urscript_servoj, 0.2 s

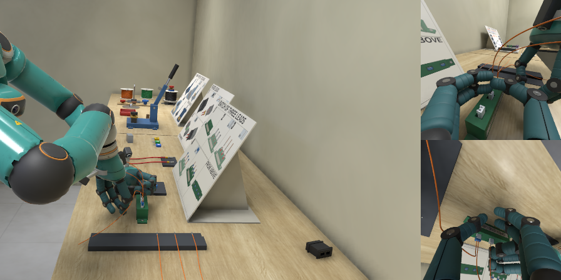R joints 66 42 -59 119 52 -86 -46, 418 -45 32, 23 18 -96, -63 78 0, 11, tips 0 -14 146, 12 13 147, -12 13 146. L joints 52 50 -71 96 40 23 101, 478 -6 61, 39 -92 0, -92 -39 -3, 0, tips 0 7 129, 12 -4 131, -12 -4 130. Torso joints 451. Base. Camera 420 -1020 435, 21 95 -22, 98 -19 9
servoj([1.1451, 0.7316, -1.0343, 2.0776, 0.9050, -1.5083, -0.8062]) # right
rq_move(234) # right
set_thumb([0.000, -0.014, 0.146]) # right
set_index([0.012, 0.013, 0.147]) # right
set_middle([-0.012, 0.013, 0.146]) # right
servoj([0.9102, 0.8692, -1.2388, 1.6790, 0.6935, 0.4021, 1.7651]) # left
rq_move(255) # left
set_thumb([0.000, 0.007, 0.129]) # left
set_index([0.012, -0.004, 0.131]) # left
set_middle([-0.012, -0.004, 0.130]) # left
set_torso([0.451])
set_base([0.000, 0.000, 0.0000])

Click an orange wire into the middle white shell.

servoj([1.1456, 0.7320, -1.0336, 2.0764, 0.9061, -1.5077, -0.8075]) # right
set_index([0.012, 0.014, 0.146]) # right
servoj([0.9097, 0.8613, -1.2464, 1.6623, 0.6890, 0.4096, 1.7662]) # left
rq_move(254) # left
set_thumb([0.000, 0.001, 0.125]) # left
set_index([0.012, 0.001, 0.128]) # left
set_middle([-0.012, 0.001, 0.127]) # left
